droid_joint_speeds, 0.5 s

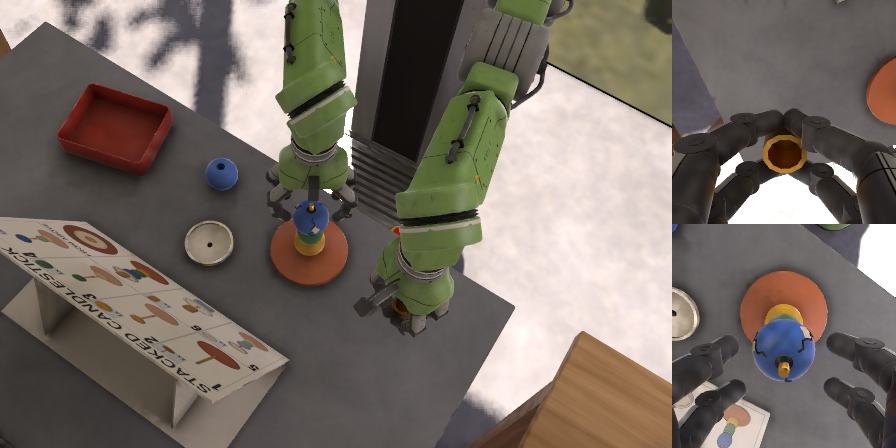R joints -31 16 62 29 128 138 38, 530 71 164, 0 0 -100, -51 86 0, 60, tips 19 -38 146, 18 38 147, -18 38 147, -18 -37 147. L joints 7 27 60 24 56 -143 115, 624 266 215, 0 0 -100, -41 -91 0, 0, tips 20 6 146, 18 -8 146, -18 -7 146, -18 9 146. Torso joints 728. Base. Camera 972 307 1073, -42 -18 -89, -49 87 5

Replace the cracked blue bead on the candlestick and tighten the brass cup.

[0.00, -0.02, -0.18, 0.10, 0.12, -0.18, 0.12, 0.71, 0.000, 0.019, 0.000, 0.000, -0.019, 0.000, 0.000, -0.018, 0.000, 0.000, 0.019, 0.000, 0.00, 0.00, 0.00, 0.00, 0.00, 0.00, 0.00, 1.00, 0.000, 0.000, 0.000, 0.000, 0.000, 0.000, 0.000, 0.000, 0.000, 0.000, 0.000, 0.000, 0.000, 0.000, 0.000, 0.000]
